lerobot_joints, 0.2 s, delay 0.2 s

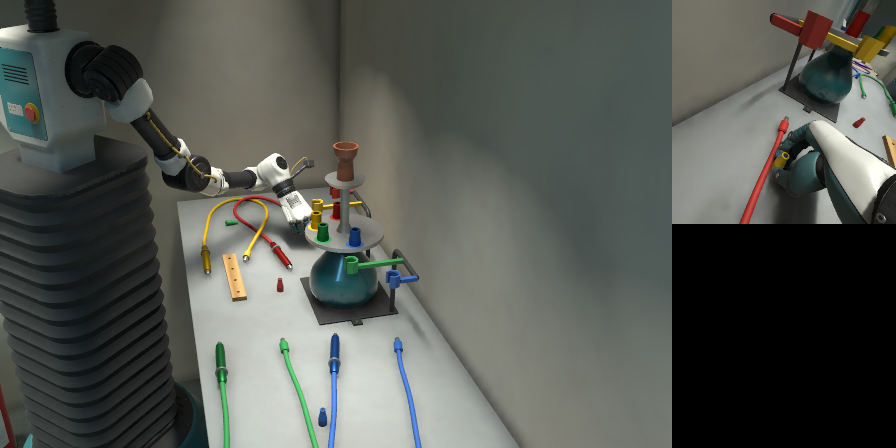R joints 26 4 47 -37 -84 136, 477 -400 25, 25 -18 -95, -57 -82 0, 8, tips 16 36 124, 24 62 125, 5 57 126, -10 41 62, -21 40 56. Torso joints 432. Base. Camera -1004 -1332 922, 78 45 -44, 50 -86 1
{"j1.pos": 26.4, "j2.pos": 4.2, "j3.pos": 47.5, "j4.pos": -36.5, "j5.pos": -83.9, "j6.pos": 136.1, "grip.pos": 8, "thumb_x.pos": 16.1, "thumb_y.pos": 36.0, "thumb_z.pos": 123.7, "index_x.pos": 23.8, "index_y.pos": 61.6, "index_z.pos": 125.1, "middle_x.pos": 5.5, "middle_y.pos": 56.7, "middle_z.pos": 125.9, "ring_x.pos": -9.9, "ring_y.pos": 40.5, "ring_z.pos": 62.4, "little_x.pos": -20.9, "little_y.pos": 39.6, "little_z.pos": 56.2, "t1.pos": 431.7, "forward.pos": 0.0, "left.pos": 0.0, "turn_left.pos": 0.0}

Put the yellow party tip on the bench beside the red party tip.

{"j1.pos": 16.0, "j2.pos": 6.7, "j3.pos": 72.1, "j4.pos": -35.5, "j5.pos": -95.2, "j6.pos": 128.2, "grip.pos": 0, "thumb_x.pos": 16.5, "thumb_y.pos": 49.8, "thumb_z.pos": 118.8, "index_x.pos": 22.5, "index_y.pos": 54.7, "index_z.pos": 123.1, "middle_x.pos": 5.5, "middle_y.pos": 48.8, "middle_z.pos": 121.9, "ring_x.pos": -9.8, "ring_y.pos": 40.9, "ring_z.pos": 58.2, "little_x.pos": -21.0, "little_y.pos": 40.2, "little_z.pos": 53.6, "t1.pos": 431.7, "forward.pos": -0.1, "left.pos": 0.0, "turn_left.pos": 0.0}
